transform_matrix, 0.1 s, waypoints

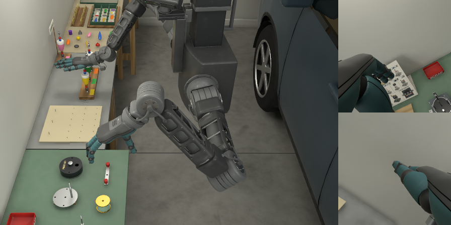R 562 -441 143, 45 -7 -89, 89 -10 45, 29, tips 55 104 75, 27 142 99, 4 153 102, -17 145 97. L 383 528 551, 0 0 -100, -100 0 0, 96, tips 15 12 123, 21 -106 124, 4 -106 125, -13 -107 122. Base. Camera 375 1339 1389, -14 -75 -65, -99 15 4
right matrix: 0.119 0.887 0.447 0.562 0.993 -0.097 -0.071 -0.441 -0.019 0.452 -0.892 0.143; gripper: 0.029; thumb: 0.055 0.104 0.075; index: 0.027 0.142 0.099; middle: 0.004 0.153 0.102; ring: -0.017 0.145 0.097
left matrix: -0.001 -1.000 0.002 0.383 -1.000 0.001 0.000 0.528 0.000 -0.002 -1.000 0.551; gripper: 0.096; thumb: 0.015 0.012 0.123; index: 0.021 -0.106 0.124; middle: 0.004 -0.106 0.125; ring: -0.013 -0.107 0.122
base: 0.000 0.000 0.000

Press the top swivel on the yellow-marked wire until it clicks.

right matrix: 0.115 0.876 0.468 0.557 0.993 -0.107 -0.045 -0.441 0.011 0.470 -0.883 0.126; gripper: 0.028; index: 0.027 0.142 0.098; middle: 0.005 0.154 0.102
left matrix: -0.001 -1.000 0.000 0.382 -1.000 0.001 0.000 0.529 0.000 0.000 -1.000 0.551
